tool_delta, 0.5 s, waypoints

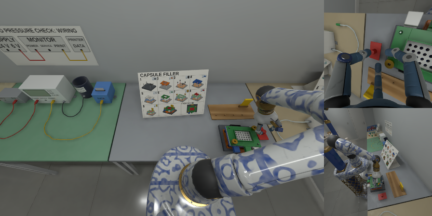R 548 619 298, 45 87 -20, -80 49 35, 38, tips 0 -27 146, 24 14 147, -23 14 146. Base. Head 0 55. Camera 751, 0 82 57, 100 0 0

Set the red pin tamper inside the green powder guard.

R460482556506474457499t500500500i501500500m501500500 B500500500
